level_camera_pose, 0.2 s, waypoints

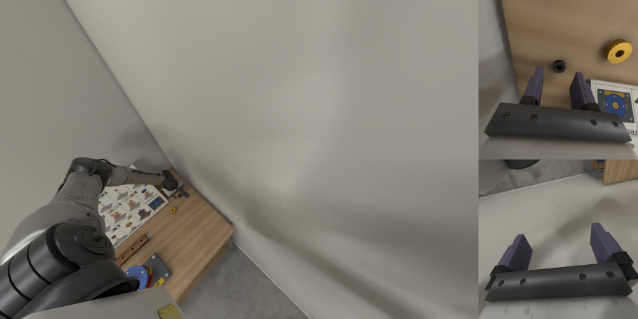R 163 168 -178, 0 100 0, -74 0 67, 94. L -362 912 373, 0 100 0, -66 0 -75, 43. Base. Camera 960, 0 83 55, 100 0 0
R541542205500600500426500567094 L409728343500600500434500425043 B500500500

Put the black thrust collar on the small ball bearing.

L410729343500600500434500425043
